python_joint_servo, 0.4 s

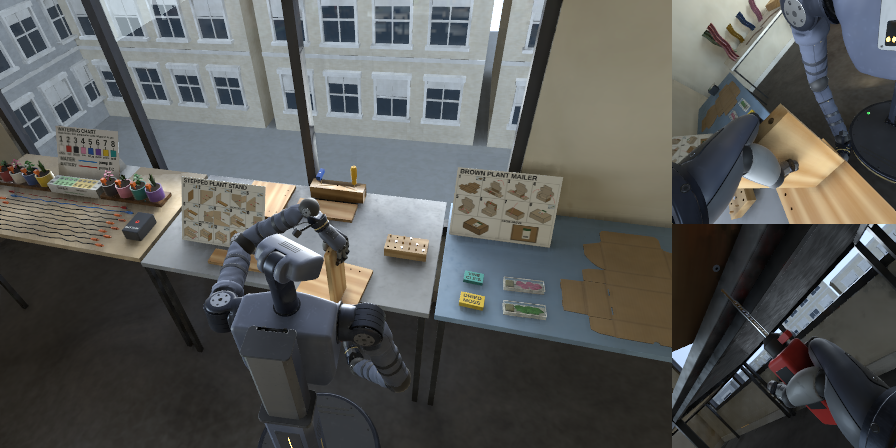R joints 0 20 -57 64 34 55 64, 393 -15 624, 37 93 5, 89 -37 26, 0, tips 24 33 125, 21 47 112, 6 33 95, -8 33 95, -26 44 104. L joints 83 12 -58 100 104 -88 -25, 382 -75 1038, 1 1 -100, 42 91 1, 11, tips 20 -30 124, 22 -57 126, 8 -55 124, -11 -51 120, -27 -51 108. Torso joints 607. Base. Camera -696 -348 2225, 72 17 -67, 16 -98 -8
right.servo_j([0.008, 0.343, -0.995, 1.119, 0.602, 0.961, 1.126])
right.gripper.move(0.000)
right.move_thumb(0.024, 0.033, 0.125)
right.move_index(0.021, 0.047, 0.112)
right.move_middle(0.006, 0.033, 0.095)
right.move_ring(-0.008, 0.033, 0.095)
right.move_little(-0.026, 0.044, 0.104)
left.servo_j([1.442, 0.206, -1.020, 1.740, 1.819, -1.536, -0.441])
left.gripper.move(0.011)
left.move_thumb(0.020, -0.030, 0.124)
left.move_index(0.022, -0.057, 0.126)
left.move_middle(0.008, -0.055, 0.124)
left.move_ring(-0.011, -0.051, 0.120)
left.move_little(-0.027, -0.051, 0.108)
torso.move(0.607)
base.move(0.000, 0.000, 0.000)

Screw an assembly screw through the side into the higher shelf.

right.servo_j([0.007, 0.345, -0.994, 1.121, 0.602, 0.955, 1.123])
right.move_thumb(0.020, 0.054, 0.119)
right.move_index(0.019, 0.033, 0.104)
right.move_middle(0.006, 0.026, 0.078)
right.move_ring(-0.006, 0.025, 0.085)
right.move_little(-0.017, 0.036, 0.098)
left.servo_j([1.458, 0.200, -1.050, 1.742, 1.699, -1.447, -0.246])
left.gripper.move(0.000)
left.move_thumb(0.024, -0.084, 0.089)
left.move_index(0.018, -0.024, 0.107)
left.move_middle(0.005, -0.041, 0.117)
left.move_ring(-0.011, -0.047, 0.118)
